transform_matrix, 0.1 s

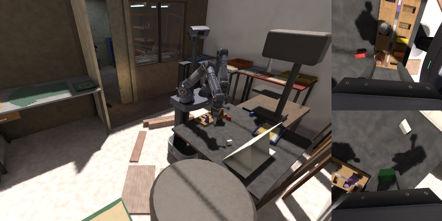R 516 -234 958, 1 0 -100, 62 -79 0, 43. L 336 64 942, 0 0 -100, -100 -10 0, 59. Base. Camera 1235 -1257 1759, -70 50 -51, 58 82 0
right matrix: 0.787 0.617 0.005 0.516 0.617 -0.787 0.002 -0.234 0.005 0.002 -1.000 0.958; gripper: 0.043
left matrix: 0.099 -0.995 -0.004 0.336 -0.995 -0.099 0.001 0.064 -0.002 0.004 -1.000 0.942; gripper: 0.059
base: 0.000 0.000 0.000

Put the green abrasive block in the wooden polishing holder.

right matrix: 0.698 0.716 0.004 0.483 0.716 -0.698 0.003 -0.209 0.005 0.001 -1.000 0.958; gripper: 0.038
left matrix: 0.166 -0.986 -0.003 0.372 -0.986 -0.166 -0.001 0.073 0.000 0.003 -1.000 0.942; gripper: 0.060
